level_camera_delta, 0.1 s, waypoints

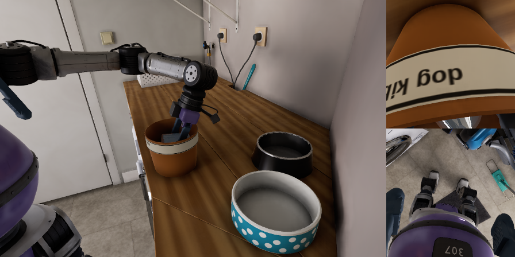R -322 122 280, 0 100 0, -51 0 -86, 100. L -74 328 540, -40 91 -11, 27 0 -96, 56. Camera 398, -3 46 89, 100 6 0

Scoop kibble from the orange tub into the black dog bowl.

R500500500 L505500501501500496494
